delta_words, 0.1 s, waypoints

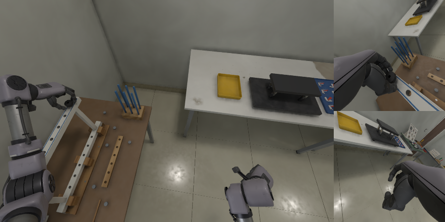R 366 718 76, 0 100 0, 86 0 52, 17, tips 15 24 109, 23 69 110, 5 44 74, -11 40 66, -27 37 60. L -446 557 363, 1 100 1, -56 1 -83, 37, tips 14 -21 124, 23 -72 126, 5 -73 126, -12 -42 57, -28 -39 53. Base. Head -6 60. Camera 923, 0 87 50, 100 0 0

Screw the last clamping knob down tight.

R away 1 cw 1 open 1t500500500i500499500m500500500r500500500l500500500 L right 1 down 1 away 1 ccw 38 open 6t500503500i500497500m500498500r500502508l500501506 B500500500 E501500
